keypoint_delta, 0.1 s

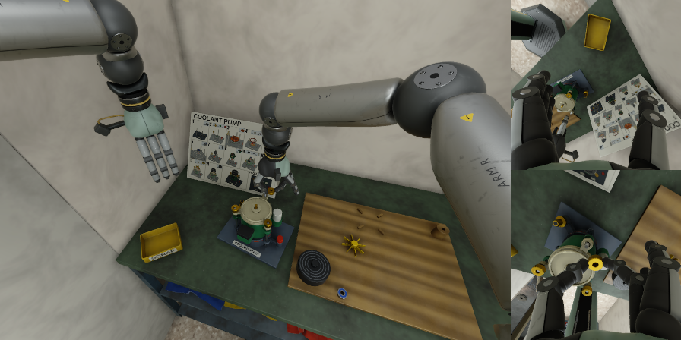R 54 570 476, -1 100 0, 99 1 15, 18, tips 0 -20 144, 23 78 145, 0 16 146, -23 79 145. L -254 395 444, 0 100 -1, -51 1 86, 126, tips 0 76 145, 23 -74 147, 0 -74 147, -23 -74 147. Base. Head -1 45. Camera 1620, 0 71 70, 100 0 0

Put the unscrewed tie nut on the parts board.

R541509472514501505485500494t500509497i500500500m500488495r500501500 L501500500 B500500500
